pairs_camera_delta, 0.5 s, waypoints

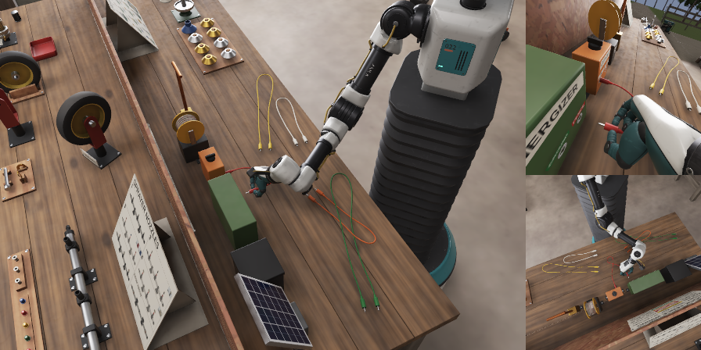R -31 59 1603, -27 74 61, -33 -67 67, 2, tips 18 34 106, 18 57 108, 7 45 64, -10 43 57, -22 42 52. Base. Camera 1313, -5 -63 -78

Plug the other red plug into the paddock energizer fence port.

position x=-32 y=+14 z=-9 rotation rx=-0.7 ry=-1.6 rz=+0.5 grip=-2 thumb thumb_x=+0 thumb_y=+3 thumb_z=-1 index index_x=+0 index_y=-3 index_z=-2 middle middle_x=+0 middle_y=+0 middle_z=+0 ring ring_x=-1 ring_y=+0 ring_z=-1 little little_x=+0 little_y=+0 little_z=+0 | base forward=+0 left=+0 turn_left=+0.0
